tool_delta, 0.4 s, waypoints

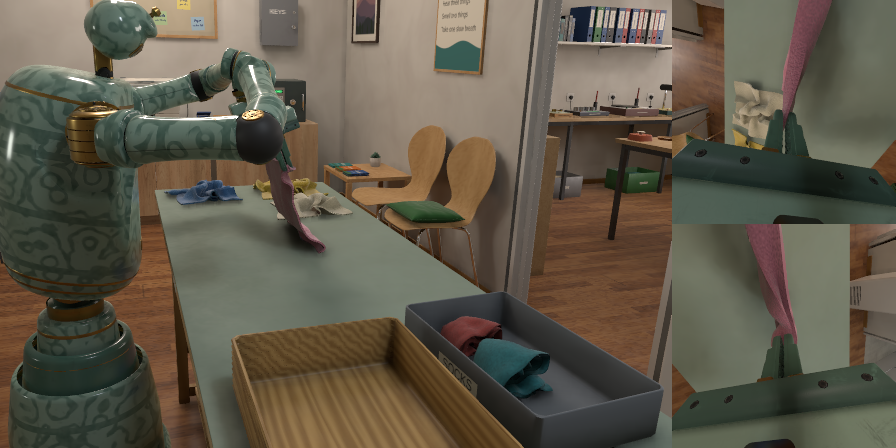R -109 252 1362, 31 94 13, 90 -34 29, 3. L -183 236 1601, 33 94 11, -89 35 -30, 6. Base. Camera 469, 1 28 96, 100 -2 0

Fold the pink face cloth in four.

R498465511506499501497 L499535510493499501501 B500500500
